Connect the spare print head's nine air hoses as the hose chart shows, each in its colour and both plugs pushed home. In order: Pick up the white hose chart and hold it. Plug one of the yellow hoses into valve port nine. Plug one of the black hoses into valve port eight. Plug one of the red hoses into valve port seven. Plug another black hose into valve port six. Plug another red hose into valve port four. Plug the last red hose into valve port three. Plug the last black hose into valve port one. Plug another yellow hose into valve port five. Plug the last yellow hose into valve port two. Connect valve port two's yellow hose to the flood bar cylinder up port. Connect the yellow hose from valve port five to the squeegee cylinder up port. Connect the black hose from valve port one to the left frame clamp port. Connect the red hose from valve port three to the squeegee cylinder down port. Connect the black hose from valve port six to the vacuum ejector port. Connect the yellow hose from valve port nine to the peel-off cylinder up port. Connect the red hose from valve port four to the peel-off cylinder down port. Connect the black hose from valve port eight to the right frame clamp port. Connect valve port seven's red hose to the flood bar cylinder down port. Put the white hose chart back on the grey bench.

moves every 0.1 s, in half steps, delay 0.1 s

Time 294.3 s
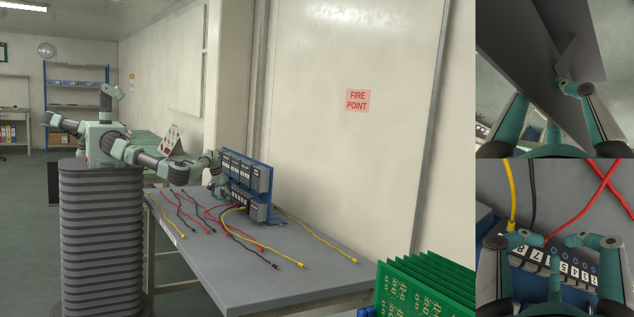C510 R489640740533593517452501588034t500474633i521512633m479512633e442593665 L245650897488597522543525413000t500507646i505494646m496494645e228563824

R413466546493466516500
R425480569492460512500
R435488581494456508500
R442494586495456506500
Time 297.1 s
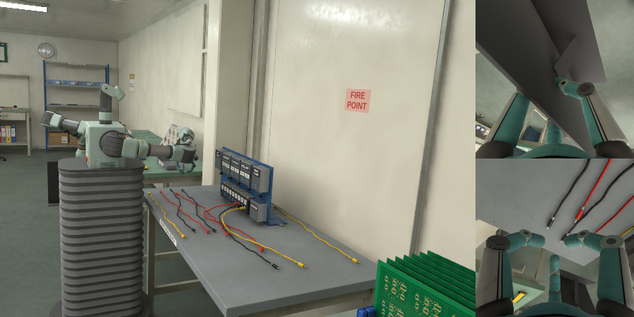C510 R425632827495599511410500457034t500475633i521512633m478513633e437589752 L245650897488597523543525413000t500507646i505494646m496494645e228563824

R500516496500498500500
R500540496
R501570494500496500500e485566500
R501592494
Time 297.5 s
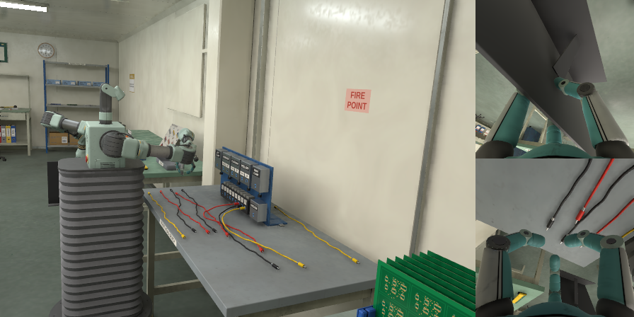C510 R425635827495599511410500456034t500475633i521512633m478513633e437591752 L245650897488597522543525413000t500507646i505494646m496494645e228563824

R499604493502496501500
R498606495
R498592495
R499572497
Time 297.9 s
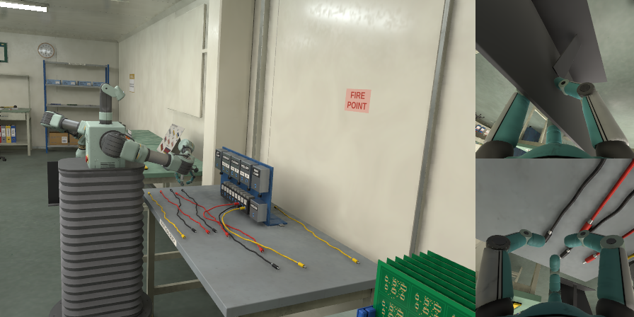C510 R425652827494599511411499454034t500475633i521512633m478513633e434605751 L245650897488597522542525413000t500507646i505494646m496494645e228563824

R499552497
R499536497
R500520496
hold
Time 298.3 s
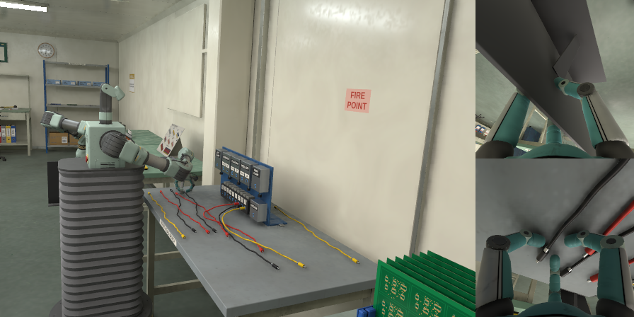C510 R425662827494599511411500454033t500475633i521512632m478513633e431612750 L245650897488597522543525413000t500507646i505494646m496494645e228563824

R500508496500500500500t500505500i498498502m504497500
R499508497
Rm505497500
Rt500503501i498499503m505498500
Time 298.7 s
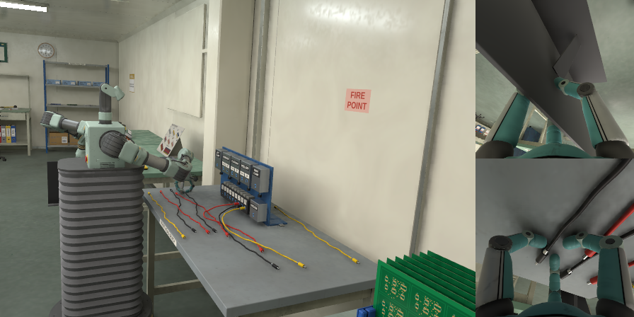C510 R425663827494599511411500454027t500479632i518511630m481511633e430612750 L245650897488597523543525413000t500507646i505494646m496494645e228563824

Ri499499503m505498500
Rt500502501i498499503m505497500
Rt500503501i498499503m505497500
Rt500503500i498499502m505497499
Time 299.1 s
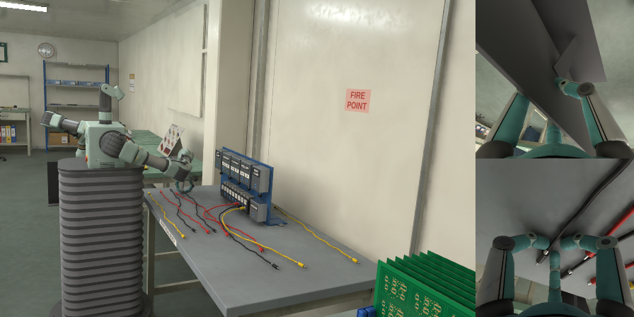C510 R425663827495599511411500454018t500482632i515509630m486508633e430612750 L245650897488597522543525413000t500507646i505494646m496494645e228563824

Rt500503501i498498502m505497500
Rt500503501i498499502m504497500
Rt500503501i498499502m500500501
Rt500504501i498499502m499500500
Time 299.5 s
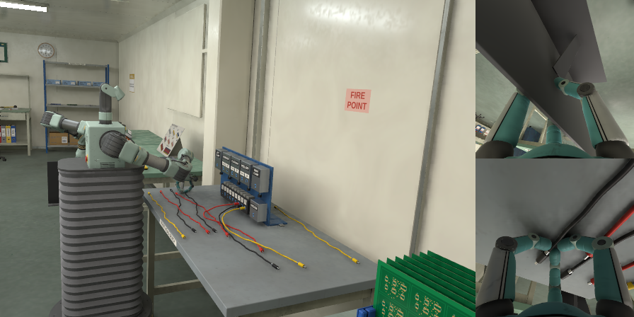C510 R425663827495599511411500454009t500486632i511507631m491505633e430612750 L245650897488597522543525413000t500507646i505494646m496494645e228563824

Rt500502501i497498502
Rt500499500
Ri497498501
Ri497498501
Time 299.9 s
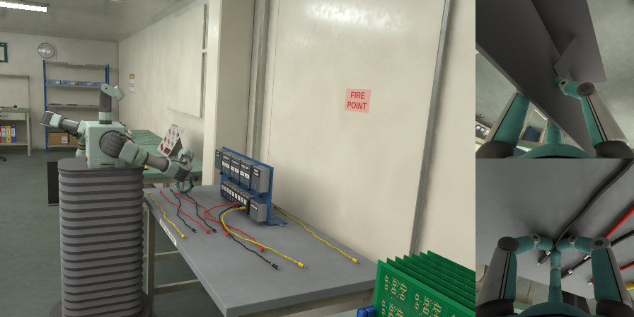C510 R425663827495599511411500454007t500487632i509506632m491507633e430612750 L245650897488597522543525413000t500507646i505494646m496494645e228563824

Ri501500501m500499499
Rt500503499i498499499m504496497
Rt500506497i494496496m508494494
Rt500508496i491495494m510493492
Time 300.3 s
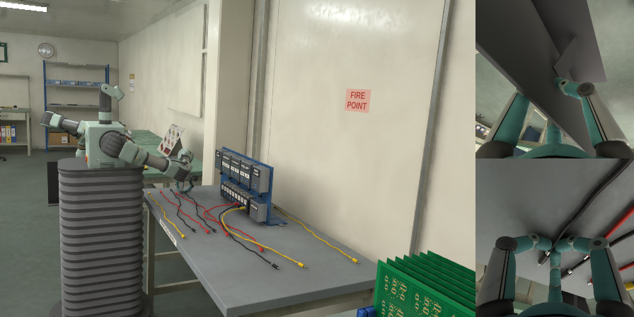C510 R425663827495599511411500454006t500486632i508505631m491506632e430612750 L245650897488597522543525413000t500507646i505494646m496494645e228563824

hold
hold
R498500495
R498492495
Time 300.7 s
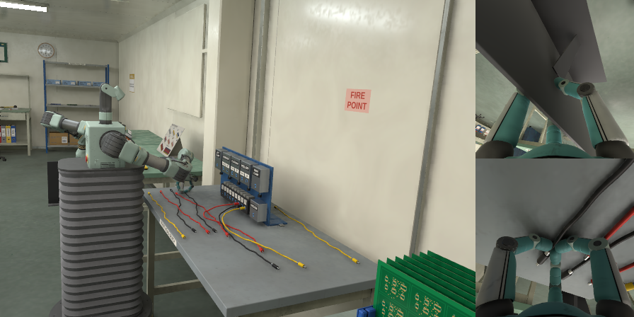C510 R425663827495599511411500454003t500487631i507505630m495504630e430613750 L245650897488597522543525413000t500507646i505494646m496494645e228563824

R498482495
R501472494
R501460494t500505498i495496497m503496497
R502452490t500503499i497497499m501498499
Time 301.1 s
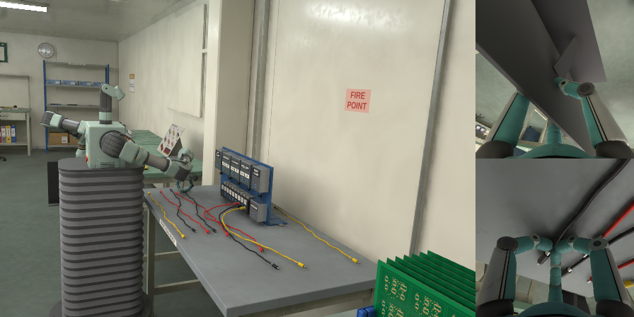C510 R425661827494599511411500454003t500487632i507505631m496505630e432610750 L245650897488597522543525413000t500507646i505494646m496494645e228563824

R503446488
R507440485t500504498m501497499
R507448485
R505466489
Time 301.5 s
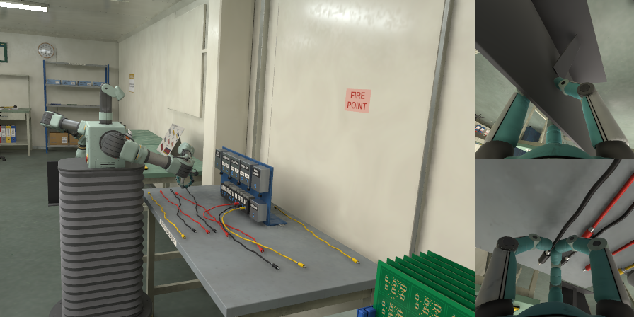C510 R426653825494599511411500454003t500487632i507505632m495505631e434606749 L245650897488597522543525413000t500507646i505494646m496494645e228563824

Rm502497498
Ri496497497
hold
hold
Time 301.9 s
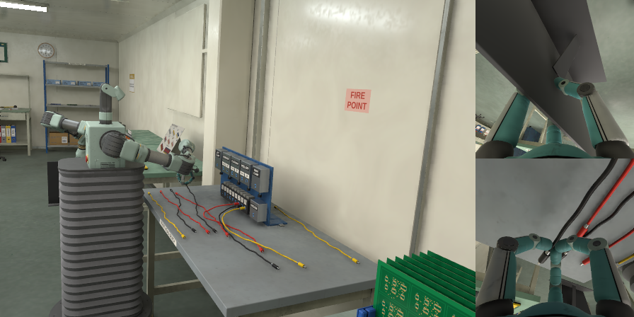C510 R427649824494599511411500454003t500487633i507505632m495505631e436603748 L245650897488597522543525413000t500507646i505494646m496494645e228563824

R507488484500506500500
R516480470500516500500
R527470449500528500500
R536462435502536501500e535480441
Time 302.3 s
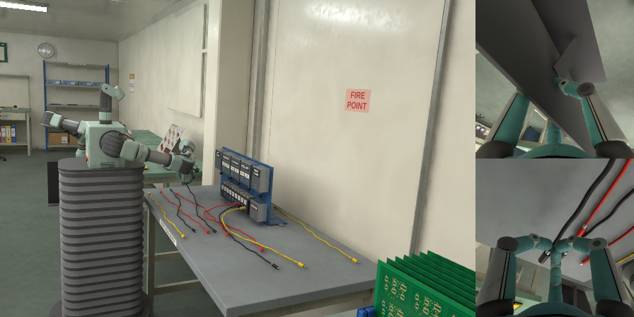C510 R428648823495599511410500457003t500487633i507505632m495505631e437602747 L245650897488597522543525413000t500507646i505494646m496494645e228563824

R543458425502542501500
R547456420502544501500
R546460418500544500500
R546464418500546500500
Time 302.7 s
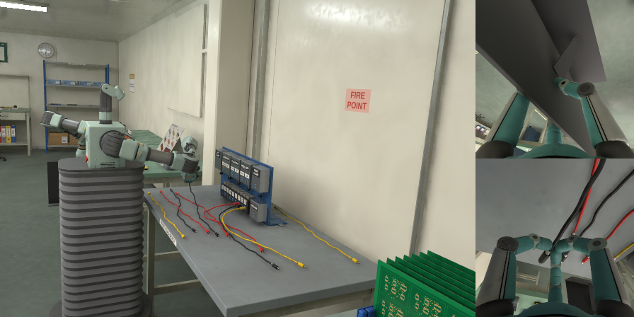C510 R435642812497599513402500479003t500487633i507505632m495505631e444598735 L245650897488597522543525413000t500507646i505494646m496494645e228563824

R543472419500546500500
R545476419500546500500
R545482419500546500500
R546486418500546500500
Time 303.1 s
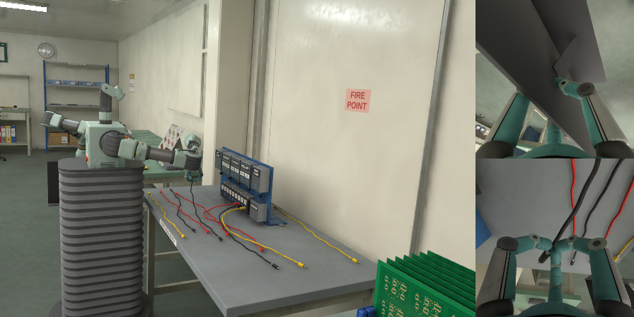C510 R443637798501599514400500506003t500487633i507505632m495505631e449591721 L245650897488597522543525413000t500507646i505494646m496494645e228563824

R544492417502546501500e510488425
R544494417502546501500e506492424
R546496418500546500500e502494426
R545498419500544500500
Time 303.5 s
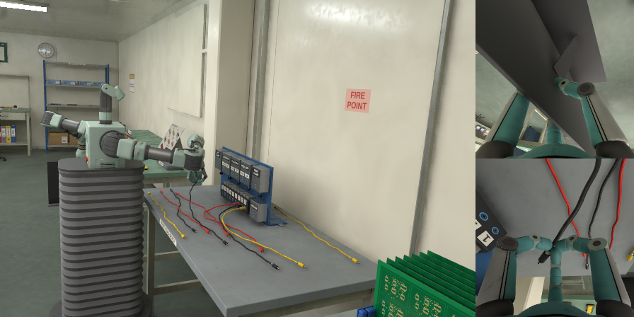C510 R451635784505599513406500533003t500487633i507505632m495505631e451589707 L245650897488597522543525413000t500507646i505494646m496494645e228563824

R545502419500544500500
R545506419500546500500
R548508418500546500500
R548510418500546500500
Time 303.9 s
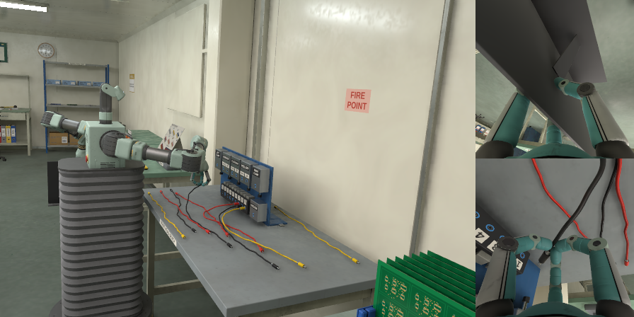C510 R460636769509599511420500560003t500487633i507505632m495505631e450587691 L245650897488597522543525413000t500507646i505494646m496494645e228563824

R548514418500546500500
R549518421500546500500
R552522423501546498500
R556526429501544498500
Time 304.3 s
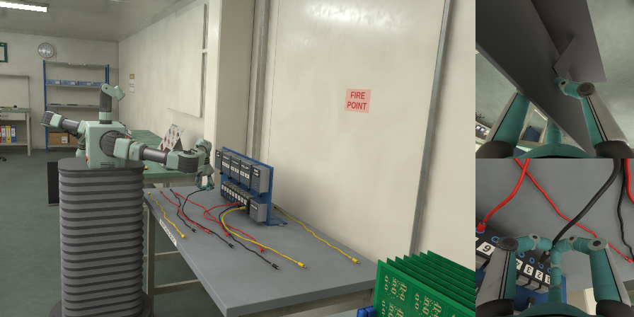C510 R467638757511599509437500578003t500487633i507505632m495505631e449587683 L245650897488597522543525413000t500507646i505494646m496494645e228563824

R557532442501538498500
R560536459501530498500
R561540481501520498500
R559542500
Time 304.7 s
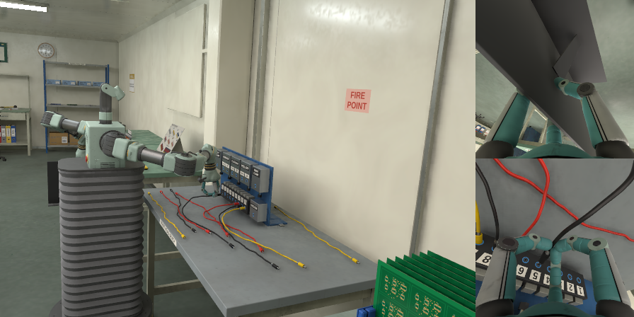C510 R478645747514599506459500591003t500487633i507505632m495505631e447590677 L245650897488597522543525413000t500507646i505494646m496494645e228563824

R553540513t500505497
R545536516t500506497i494496496m504496497
R531522509t500507496i493495495m505495496
Rt500506497i494496496m504496497
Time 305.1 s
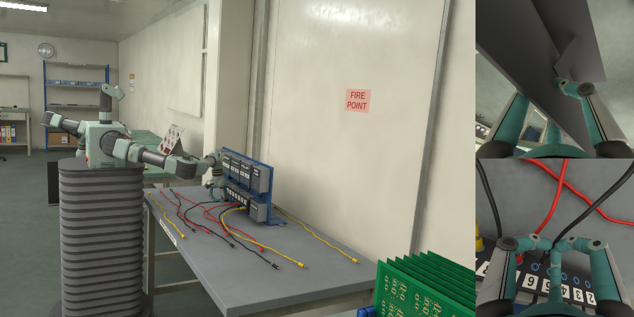C510 R487651749514599506461500592003t500487633i507505632m495505631e448594682 L245650897488597522542525413000t500507646i505494646m496494645e228563824

Rt500504497i496497497m502497498
R499498497
hold
hold
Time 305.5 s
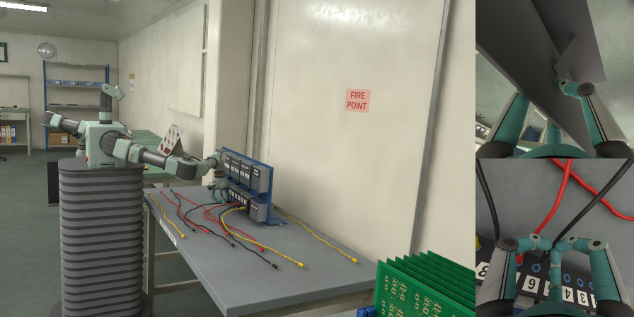C510 R489652749515599506461500592003t500487633i507505632m495505631e448595683 L245650897488597522543525413000t500507646i505494646m496494645e228563824

hold
hold
hold
hold
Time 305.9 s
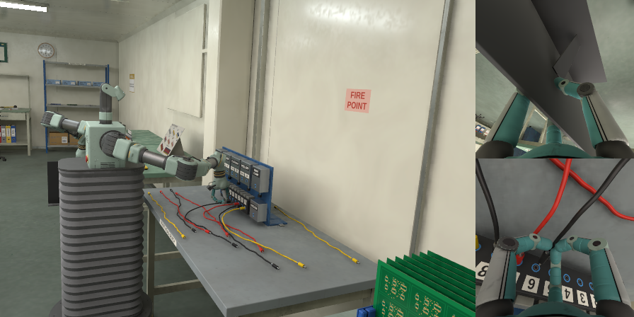C510 R489653750515599506461500592003t500487633i507505632m495505631e448595683 L245650897488597522543525413000t500507646i505494646m496494645e228563824

hold
hold
hold
hold
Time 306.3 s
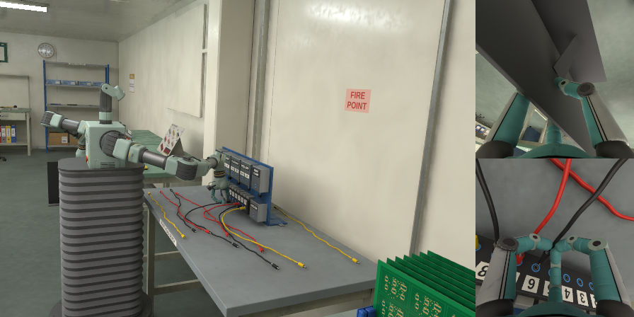C510 R489653750515599506461500592003t500487633i507505632m495505631e448595683 L245650897488597522543525413000t500507646i505494646m496494645e228563824

hold
hold
R505496498499500502500
R511496500498502504500
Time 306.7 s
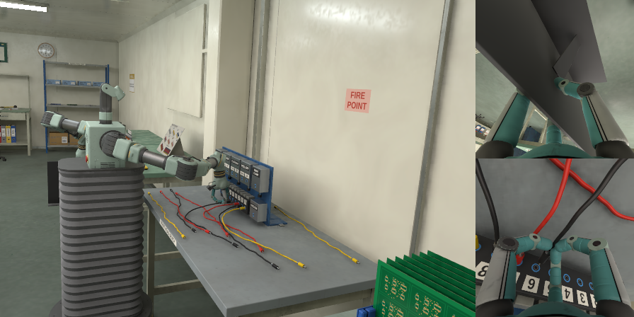C510 R489652749515599506461500592003t500487633i507505632m495505631e448595683 L245650897488597522543525413000t500507646i505494646m496494645e228563824

R514494502499502506500
R516494503499500506500
R514496504498500504500
R511498505499500502500
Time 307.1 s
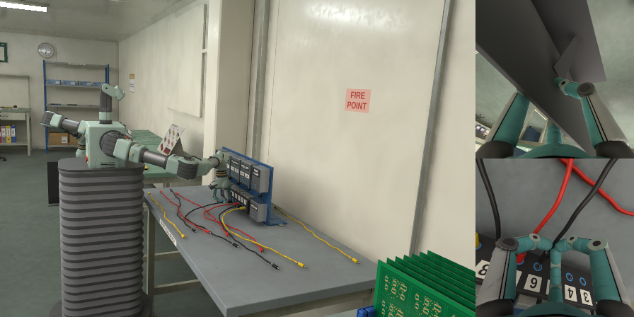C510 R491652750512599505462500592003t500487633i507505632m495505631e448594686 L245650897488597522543525413000t500507646i505494646m496494645e228563824

R510500502
R508502501
R508502501
R507502503
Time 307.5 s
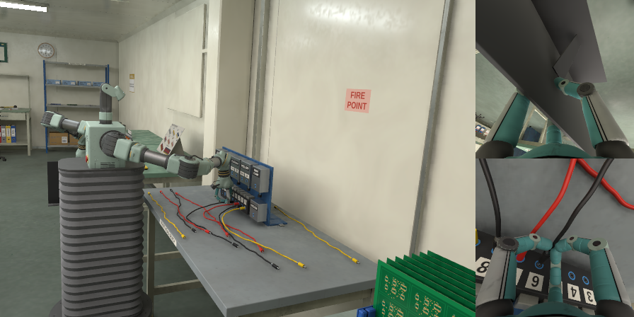C510 R493652751511599504462500592003t500487633i507505632m495505631e449594689 L245650897488597522543525413000t500507646i505494646m496494645e228563824

R510500502
R510498502
R511496500t500506497i495496496m503496497
R513496501i493495495m504496496
